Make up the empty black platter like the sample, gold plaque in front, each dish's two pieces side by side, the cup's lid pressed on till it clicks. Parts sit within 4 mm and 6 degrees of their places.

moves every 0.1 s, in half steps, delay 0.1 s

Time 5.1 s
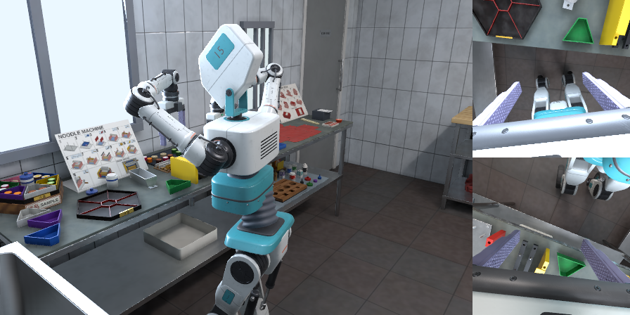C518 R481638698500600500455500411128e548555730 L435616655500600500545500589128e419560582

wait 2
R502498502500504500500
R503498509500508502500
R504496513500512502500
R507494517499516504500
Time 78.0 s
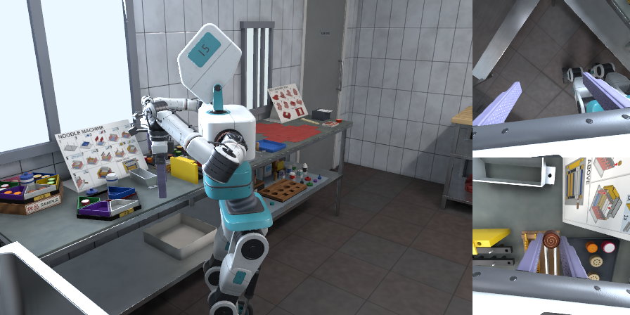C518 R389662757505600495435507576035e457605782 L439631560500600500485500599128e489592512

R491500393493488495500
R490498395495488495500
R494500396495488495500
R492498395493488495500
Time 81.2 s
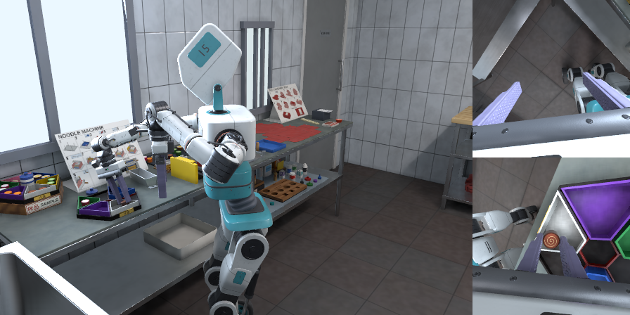C518 R381681638531594487413534536035e403615709 L439631560500600500485500599128e489592512

hold
hold
R500500500
hold
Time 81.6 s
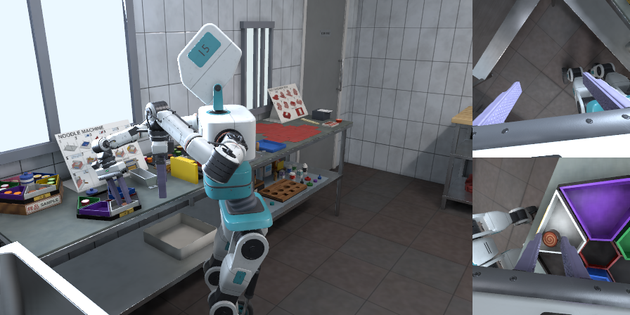C518 R381682638531594487413534537040e403615709 L439631560500600500485500599128e489592512

hold
R500478500
R499454504
R501430518500502500500
R504422539500506502507e499456544
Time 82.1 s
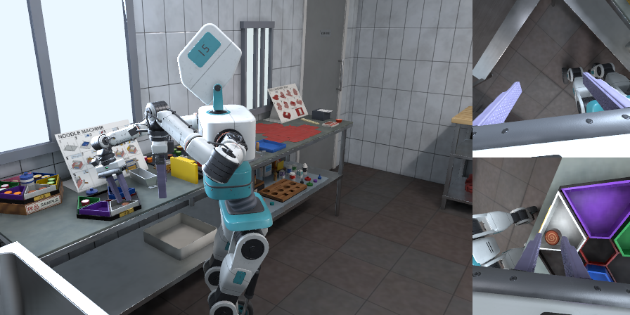C518 R381675639531594487413534537040e402611711 L439631560500600500485500599128e489592512

R509438568502510502500
R512466593502512502500
R512486603502514502500
R512496605503516505500
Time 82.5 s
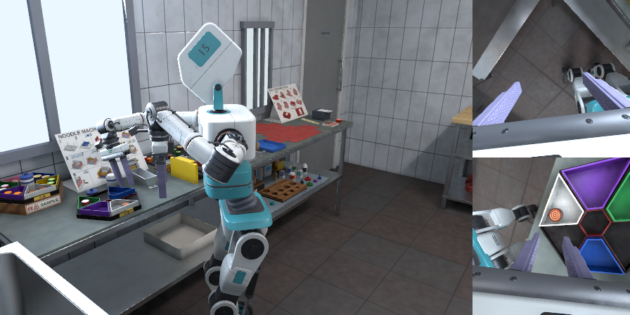C518 R383664655527595485416531544047e406606731 L439631560500600500485500599128e489592512

R514502605503514505500
R516502606504514503500
R516502606504516503500
R516502606504516503500
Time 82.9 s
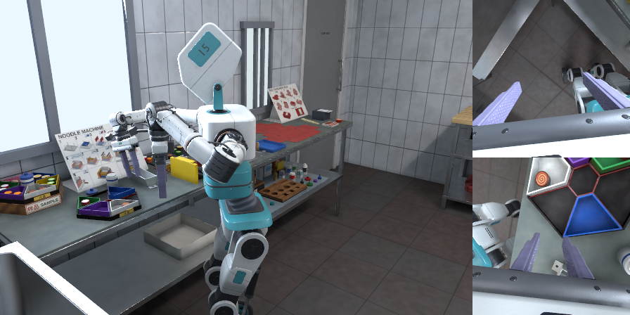C518 R386664679522596484421527554047e416606753 L439631560500600500485500599128e489592512

R516502606504514503500
R518502604506514503500
R520502604506514503500
R520502606504514503500
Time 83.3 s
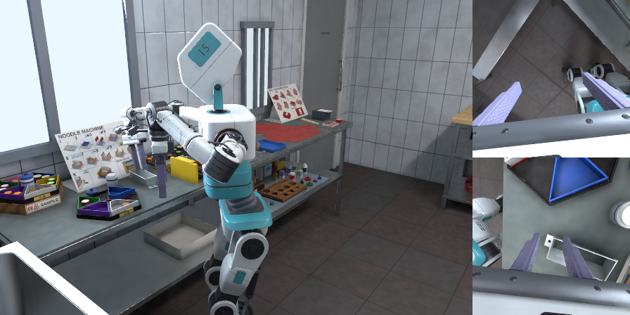C518 R389664702517597484427523564047e431606768 L439631560500600500485500599128e489592512

R520500606504514503500
R520500604506516503500
R522502603506516501500
R524502603506514501500
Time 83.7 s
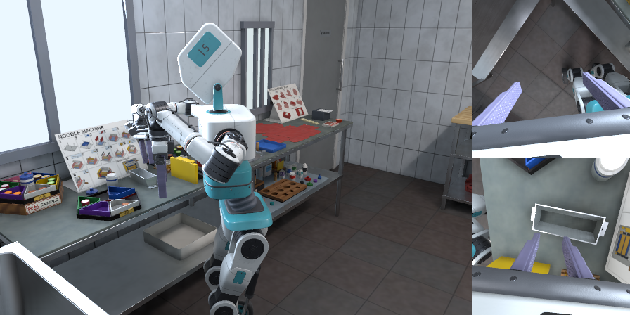C518 R393664725513598485434520573047e448605779 L439631560500600500485500599128e489592512

R524502605506514503500
R524502605506516503500
R526502603504516503500
R528502604504514503500e565500512
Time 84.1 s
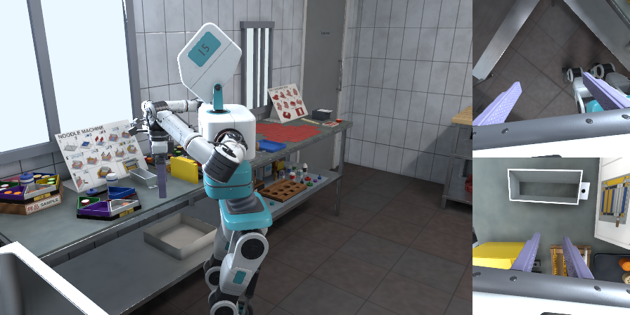C518 R398665748509599487443516580047e464604784 L439631560500600500485500599128e489592512

R528502604506514503500e559502509
R528500604506516503500e552502506
R528500604506516501500e546500505
R530502604506516501500e540500502
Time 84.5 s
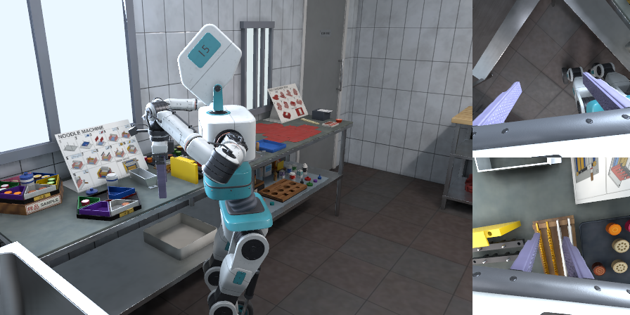C518 R404665771505599489452513587047e476604785 L439631560500600500485500599128e489592512

R532502602506514503500e538502502
R532502602508514503500
R532500602508516501500
R534502603506516501500
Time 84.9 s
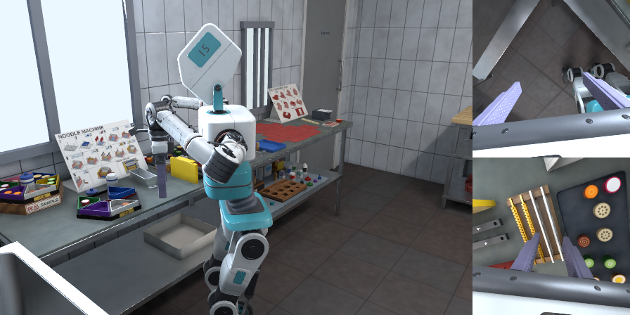C518 R411665794502600492462508592047e483604785 L439631560500600500485500599128e489592512

R536502603506514501500
R537502601506514501500
R537502601508516501500e500504502
R537508601508516501500e492506501
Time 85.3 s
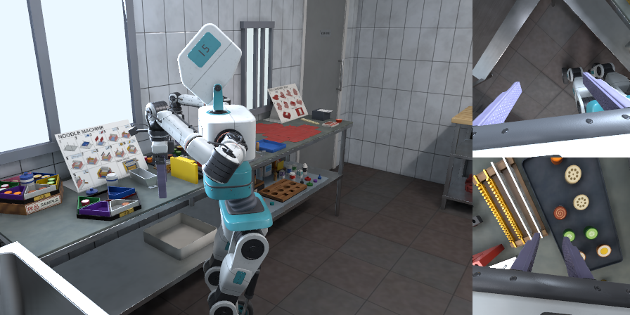C518 R419666817501600495473505596047e485604785 L439631560500600500485500599128e489592512

R534524594506514501500
R529540584506512501500
R520548554506508501500
R508546526
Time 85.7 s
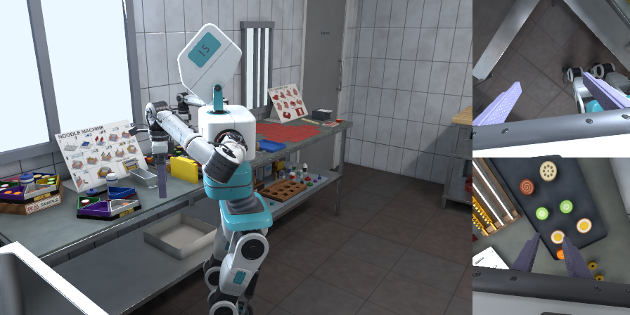C518 R426672836500600499483501599047e481605785 L439631560500600500485500599128e489592512

R501528508
hold
hold
R500500500
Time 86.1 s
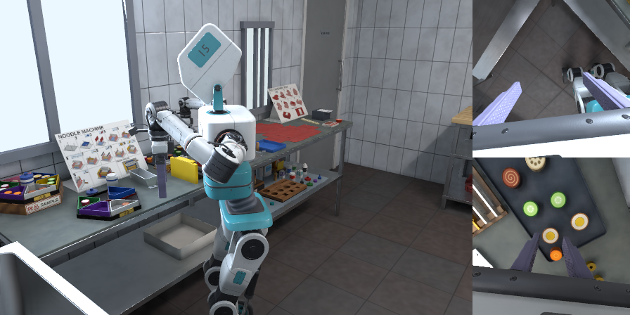C518 R427677838500600500484500599047e480605785 L439631560500600500485500599128e489592512

R500504500
R500520498
R501534496500502500500
R501534496
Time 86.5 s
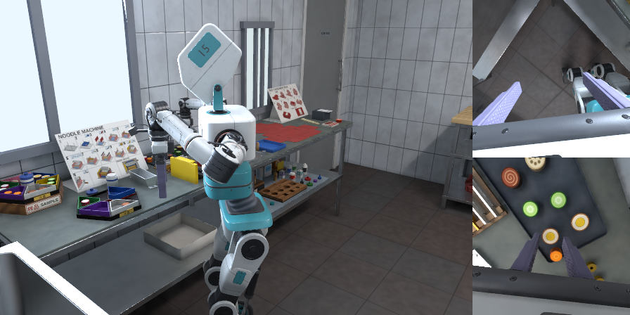C518 R427680837500600500484500599047e480605785 L439631560500600500485500599128e489592512

R500526498
R500514500
hold
hold
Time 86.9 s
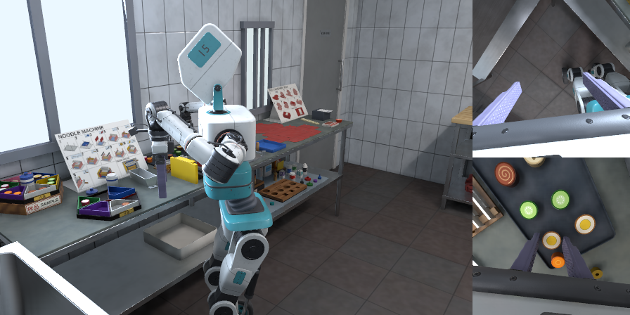C518 R427684837500600500485500599047e480605785 L439631560500600500485500599128e489592512

R500500500500500500497
hold
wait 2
R498500500500500500497
hold
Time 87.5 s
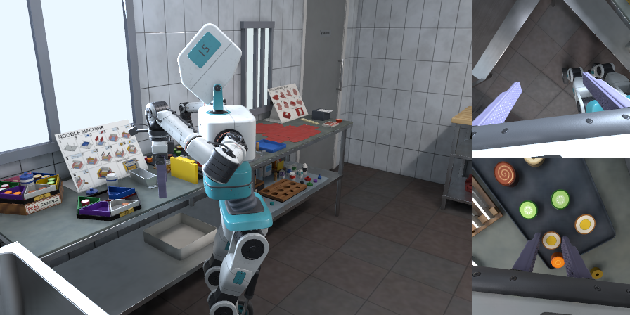C518 R427684837500600500485500599041e480605785 L439631560500600500485500599128e489592512

R500500500500500500497
hold
R500496500
R500478500
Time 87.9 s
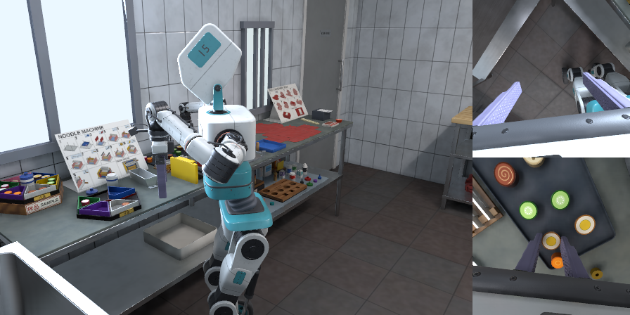C518 R427684837500600500485500599038e480605785 L439631560500600500485500599128e489592512

R500458500
R500450500
R502454500
R502472500
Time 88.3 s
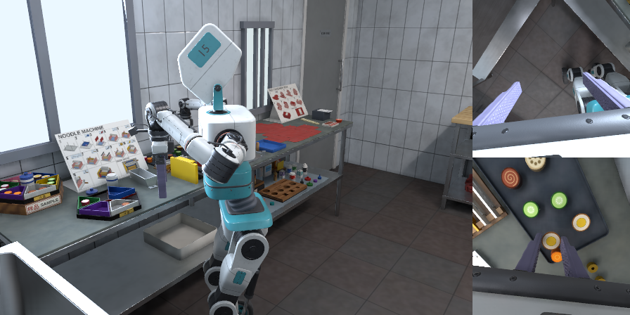C518 R427676837499600500484500599038e481604785 L439631560500600500485500599128e489592512

R500490500
hold
hold
R497480493e506506501
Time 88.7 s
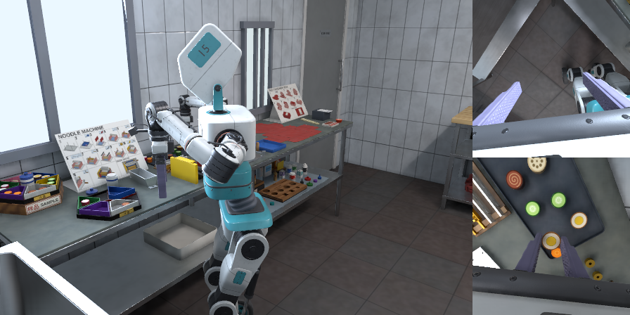C518 R427673837500600500485500599038e481604785 L439631560500600500485500599128e489592512

R493460481502502500500
R483452453502508500500
R473456427504512499500
R466468409504514499500
